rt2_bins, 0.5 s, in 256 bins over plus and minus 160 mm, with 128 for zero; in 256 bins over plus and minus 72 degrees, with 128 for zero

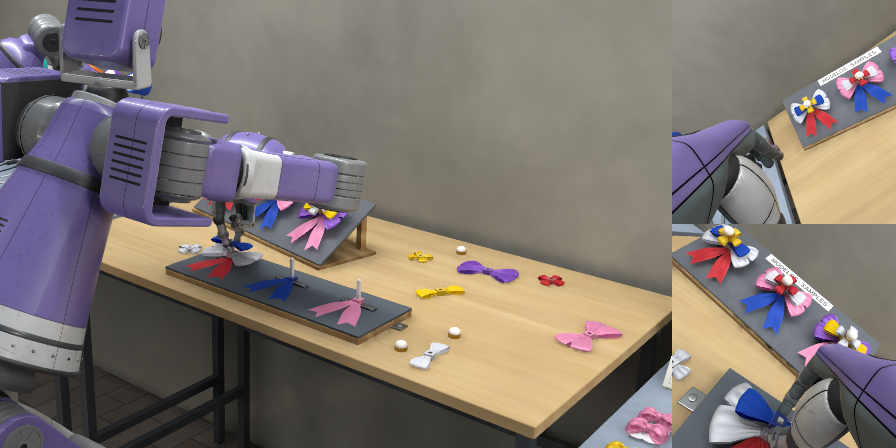R 424 36 68, 0 0 -100, 100 -2 0, 5, tips 16 33 124, 15 62 125, 7 44 72, -10 40 64. L 388 381 249, 0 0 -100, -100 0 0, 96, tips 15 12 123, 21 -106 124, 4 -106 125, -13 -107 122. Base. Camera -835 -1191 690, 75 58 -32, 62 -79 3

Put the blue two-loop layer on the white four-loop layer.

0 128 128 121 128 128 128 237 128 126 128 128 130 128 128 128 128 128 128 128 128 128 128 128 128 128 0 128 128 128 128 128 128 128 128 128 128 128 128 128 128 128
